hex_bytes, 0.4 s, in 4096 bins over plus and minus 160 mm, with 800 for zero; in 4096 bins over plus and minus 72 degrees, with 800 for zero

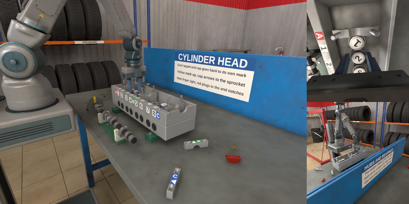R -92 243 831, 1 100 0, 82 -1 57, 43. Base. Camera 1156, 0 34 94, 100 1 0

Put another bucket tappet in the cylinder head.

8018007928008008009CC800800800
